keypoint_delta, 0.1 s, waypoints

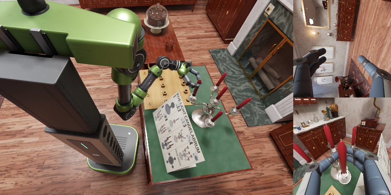R 310 677 523, 70 32 -64, -68 1 -73, 13, tips 0 -15 144, 12 15 146, -12 16 147. L -560 734 926, -12 18 98, 2 98 -18, 80, tips 0 49 146, 12 -48 147, -12 -48 147. Base. Camera 1817, 2 85 53, 100 -2 0

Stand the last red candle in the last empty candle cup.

R502503502491501489508501508t500514494i500486494m500485494 L500499500500506498501498502t500500500i500500500m500500500 B500500500
